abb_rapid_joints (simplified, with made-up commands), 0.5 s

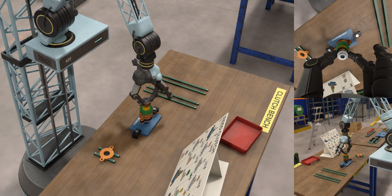R joints -6 24 -7 128 7 28 -72, 561 2 146, 1 1 -100, 41 91 1, 27, tips 0 -28 176, 30 98 175, 0 23 177, -30 98 175. Torso joints 606. Base. Camera 1299 -1072 1256, -43 63 -65, 82 58 1
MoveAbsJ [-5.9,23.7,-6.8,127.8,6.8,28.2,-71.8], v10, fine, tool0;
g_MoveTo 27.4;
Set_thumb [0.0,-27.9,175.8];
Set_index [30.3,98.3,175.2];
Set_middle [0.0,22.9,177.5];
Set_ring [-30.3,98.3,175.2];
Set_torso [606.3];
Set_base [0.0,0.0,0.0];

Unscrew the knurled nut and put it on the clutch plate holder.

MoveAbsJ [7.2,24.2,8.0,127.3,-4.9,29.0,-119.3], v150, fine, tool0;
g_MoveTo 12.5;
Set_thumb [0.0,-17.2,172.7];
Set_index [30.3,98.5,175.1];
Set_middle [0.0,9.0,172.8];
Set_ring [-30.3,98.5,175.1];
Set_torso [607.1];
Set_base [0.3,0.0,0.0];
